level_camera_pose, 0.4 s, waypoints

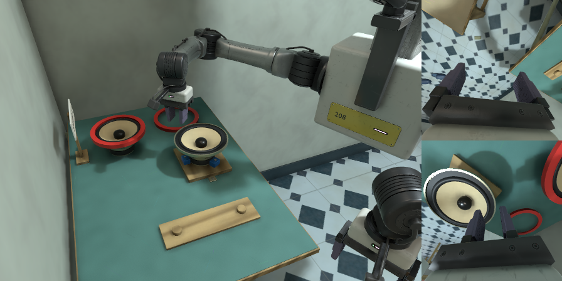R -105 524 822, 1 100 0, -93 1 36, 32. L 280 506 301, 0 100 0, -72 0 69, 94. Camera 688, 0 60 80, 100 0 0
R474631456501600500407501536032 L570627325500600500428500569094

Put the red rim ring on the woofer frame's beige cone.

R457627461500600500401500510032
